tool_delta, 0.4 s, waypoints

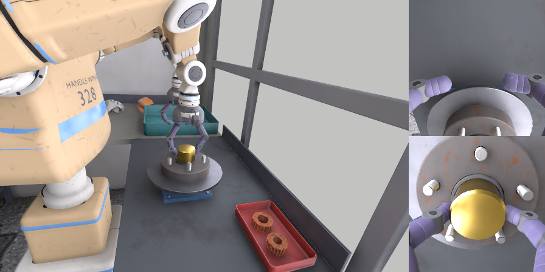R -33 293 582, 0 100 0, -97 0 -26, 49, tips 0 -32 145, 0 34 146. L -80 276 766, 0 100 0, 97 0 25, 49, tips 0 33 131, 0 -32 131. Base. Camera 427, 3 38 92, 100 -8 0

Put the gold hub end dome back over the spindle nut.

R499500495500500500507t500495500i500505501 L500500500500500500501t500499500i500500500 B500500500
